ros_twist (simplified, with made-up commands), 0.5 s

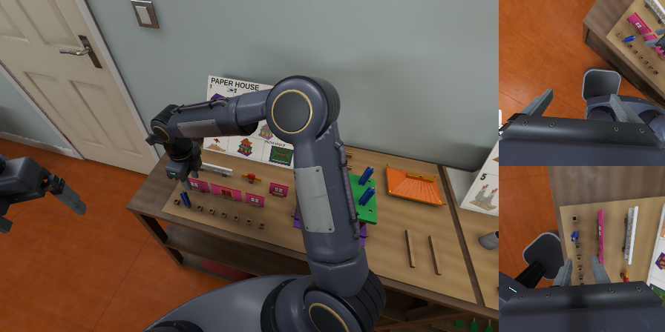R 477 35 164, 0 0 -100, 84 -55 0, 36. L 324 279 362, 0 0 -100, 0 -100 0, 110. Base. Camera 45 -21 726, 60 -18 -78, -29 -96 0

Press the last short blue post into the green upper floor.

right_twist: {linear: {x: 0.011, y: 0.067, z: -0.050}, angular: {x: 0.00, y: 0.00, z: 0.00}}
right_gripper: {position: 0.036}
left_twist: {linear: {x: 0.000, y: 0.001, z: 0.000}, angular: {x: 0.00, y: 0.00, z: 0.00}}
left_gripper: {position: 0.110}
cmd_vel: {linear: {x: 0.000, y: 0.000}, angular: {z: 0.000}}
